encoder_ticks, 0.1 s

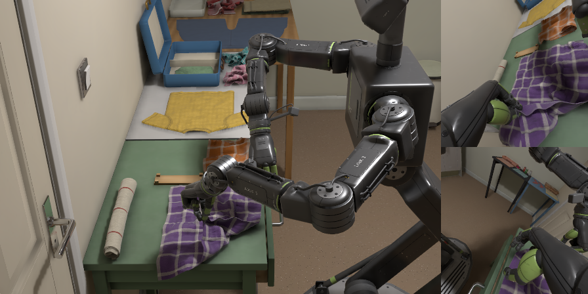R joints 91 23 -102 111 97 -42 -5, 328 70 895, -14 1 -99, 0 100 1, 45, tips 15 17 124, 24 77 125, 6 77 125, -10 40 66, -21 39 60. L joints 75 57 -83 100 86 -48 -11, 518 208 879, 5 1 -100, -64 77 -2, 0, tips 14 -41 125, 24 -49 125, 6 -47 126, -10 -40 62, -21 -39 56. Torso joints 386. Base. Camera 398 1498 1828, 4 -87 -50, -100 -3 -3
3080,2308,890,3313,3152,1571,1995,45,15,17,124,24,77,125,6,77,125,-10,40,66,-21,39,60,2903,2702,1104,3181,3022,1507,1923,0,14,-41,125,24,-49,125,6,-47,126,-10,-40,62,-21,-39,56,386,0,0,2048

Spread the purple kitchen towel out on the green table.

3079,2308,889,3312,3152,1571,1995,45,15,16,125,23,77,126,6,77,125,-10,40,66,-21,39,60,2891,2766,1095,3264,2926,1517,2090,0,16,-56,120,21,-41,122,5,-41,123,-10,-40,59,-21,-39,54,386,0,0,2048
